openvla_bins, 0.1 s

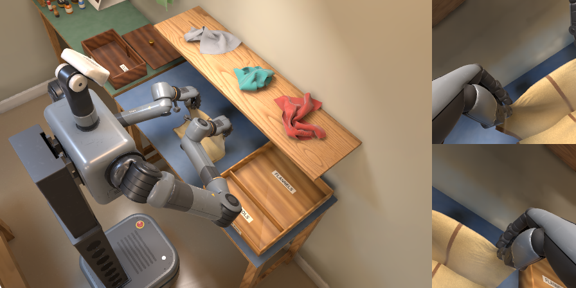R 22 -57 1606, 10 38 92, 78 -60 16, 0, tips 17 43 122, 24 56 125, 6 55 123, -13 50 121. L -93 -171 1679, 20 48 85, -76 62 -17, 0, tips 17 -39 122, 24 -54 125, 6 -51 123, -13 -48 121. Base. Camera 2259, 5 -57 -82

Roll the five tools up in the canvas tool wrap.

128 128 128 128 128 128 0 128 128 128 128 128 128 128 128 128 128 128 128 128 128 128 128 128 128 0 128 128 128 128 128 128 128 128 128 128 128 128 128 128 128
